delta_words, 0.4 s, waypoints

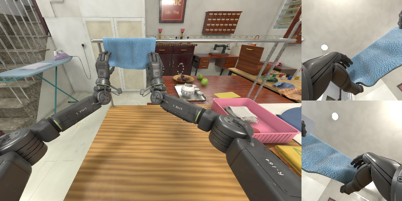R -5 133 589, -23 -23 95, 6 -97 -22, 63, tips 13 1 105, 18 77 105, 3 77 105, -11 77 102, -23 78 91. L -205 129 590, 10 -25 96, 3 97 24, 64, tips 13 -1 104, 18 -77 105, 3 -77 105, -11 -77 102, -23 -79 90. Base. Head 0 32. Camera 1280, 0 53 85, 100 0 0

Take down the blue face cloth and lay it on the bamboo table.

R left 1 down 8 away 2 tipaway 1 close 1t500501500i500500500m500500500r500500500l500501500 L left 1 up 2 near 17 tipnear 2 open 1t500501500i500500500m500500500r500501500l500500500 B500500500 E500500
